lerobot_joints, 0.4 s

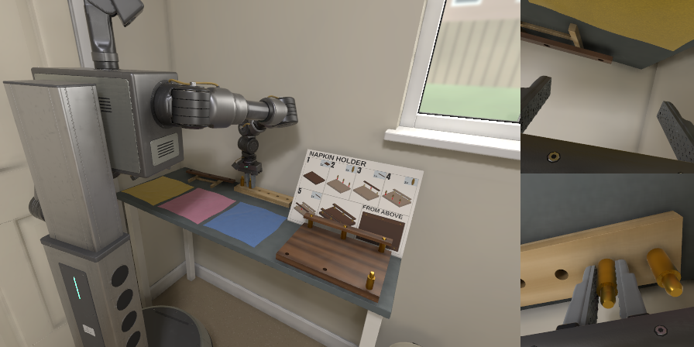R joints 84 29 -110 92 -65 -13 163, 549 -243 41, 12 -4 -99, 20 98 -1, 18. L joints -22 0 -10 139 1 -57 -1, 424 187 115, 85 -15 -50, 14 99 -6, 110. Torso joints 782. Base. Camera -560 -684 576, 88 31 -37, 35 -94 3
{"right_j1.pos": 83.7, "right_j2.pos": 29.2, "right_j3.pos": -110.3, "right_j4.pos": 91.5, "right_j5.pos": -65.3, "right_j6.pos": -13.2, "right_j7.pos": 163.2, "right_grip.pos": 17, "left_j1.pos": -21.6, "left_j2.pos": -0.1, "left_j3.pos": -9.5, "left_j4.pos": 138.6, "left_j5.pos": 1.3, "left_j6.pos": -57.1, "left_j7.pos": -1.2, "left_grip.pos": 100, "t1.pos": 782.5, "forward.pos": 0.0, "left.pos": 0.0, "turn_left.pos": 0.0}

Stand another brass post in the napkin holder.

{"right_j1.pos": 85.9, "right_j2.pos": 30.3, "right_j3.pos": -108.9, "right_j4.pos": 93.9, "right_j5.pos": -67.4, "right_j6.pos": -11.8, "right_j7.pos": 164.4, "right_grip.pos": 0, "left_j1.pos": -21.6, "left_j2.pos": 0.0, "left_j3.pos": -9.5, "left_j4.pos": 138.6, "left_j5.pos": 1.2, "left_j6.pos": -57.1, "left_j7.pos": -1.0, "left_grip.pos": 100, "t1.pos": 782.6, "forward.pos": 0.0, "left.pos": 0.0, "turn_left.pos": 0.0}
